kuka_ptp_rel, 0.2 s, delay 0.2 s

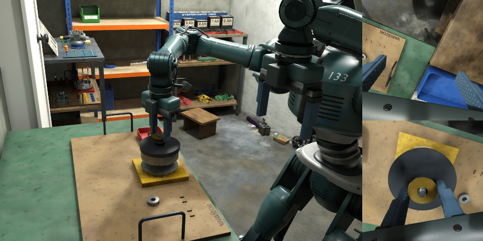R joints 104 44 -100 97 -80 89 -147, 482 -211 143, 0 0 -100, -31 95 0, 44. L joints 125 40 -92 100 -60 105 -117, 402 166 325, 1 0 -100, 0 100 0, 110. Torso joints 378. Base. Camera 884 618 599, -45 -79 -41, -88 48 4

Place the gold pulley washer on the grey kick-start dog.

R: GRIP(33.8)
L: PTP_REL {A1 -0.02, A2 -0.04, A3 -0.01, A4 -0.06, A5 -0.01, A6 0.01, A7 -0.03}
